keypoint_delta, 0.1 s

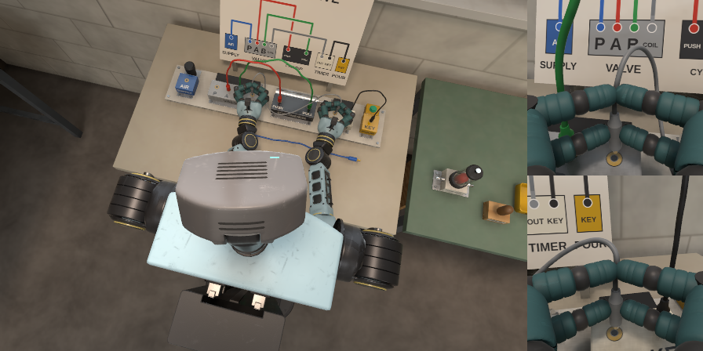R 261 1036 551, 37 0 93, 93 0 -37, 0, tips 19 -6 109, 19 8 109, -19 11 108, -19 -11 109. L -35 1035 624, 10 0 99, 99 1 -10, 0, tips 19 7 109, 19 -6 109, -19 -11 109, -19 11 108. Base. Camera 1136, 0 96 27, 100 0 0

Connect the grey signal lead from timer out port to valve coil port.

R498505500t500503498i500493495m500495497r500506497 L498505499t500495497i500507496m500506497r500495497 B500500500
